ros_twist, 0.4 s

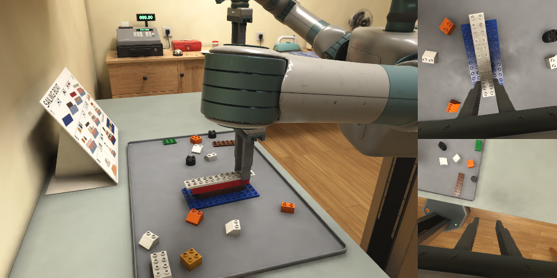R 420 -399 1092, 0 0 -100, 35 -94 0, 43. L 422 84 862, 1 0 -100, 36 -93 0, 31. Camera 487 804 1295, 3 -91 -42, -100 -4 0

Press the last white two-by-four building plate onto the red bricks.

right_twist: {linear: {x: 0.002, y: 0.000, z: -0.001}, angular: {x: 0.00, y: 0.00, z: 0.00}}
right_gripper: {position: 0.043}
left_twist: {linear: {x: 0.001, y: 0.001, z: 0.024}, angular: {x: 0.00, y: 0.00, z: 0.00}}
left_gripper: {position: 0.043}
